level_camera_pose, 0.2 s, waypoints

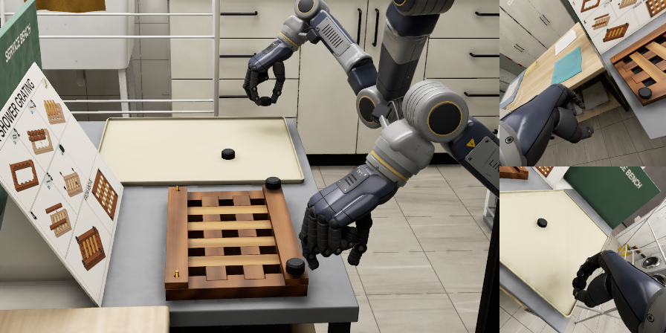R 48 592 1736, 0 100 0, -97 0 -25, 23, tips 16 27 124, 23 65 125, 6 64 126, -10 42 56, -22 42 51. L 122 522 879, 0 100 0, 98 0 22, 25, tips 14 -19 125, 15 -75 126, 7 -44 74, -10 -40 66, -21 -39 60. Base. Camera 1545, 1 41 91, 100 -2 0
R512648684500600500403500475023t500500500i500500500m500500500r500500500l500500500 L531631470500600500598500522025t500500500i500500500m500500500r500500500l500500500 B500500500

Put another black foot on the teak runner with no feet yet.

R511648682500600500403500475008t500512497i499495499m500494498l501499501 L531631470500600500598500521025t500499500l501500500
